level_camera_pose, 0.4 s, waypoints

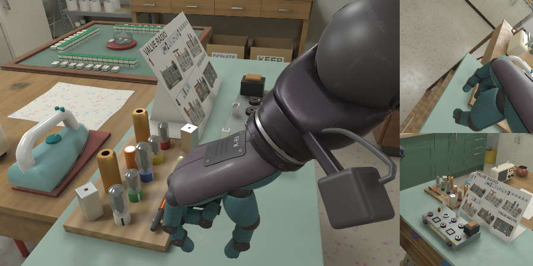R 5 281 206, 0 100 0, -99 0 16, 19, tips 15 22 124, 16 69 125, 6 43 74, -10 40 66, -21 39 60. Base. Camera 525, -1 56 83, 100 1 0
R501570302500600500401500516019t500500500i500500500m500500500r500500500l500500500 B500500500

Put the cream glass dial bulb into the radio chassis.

R496575329500600500401500515006t499504500i499499501
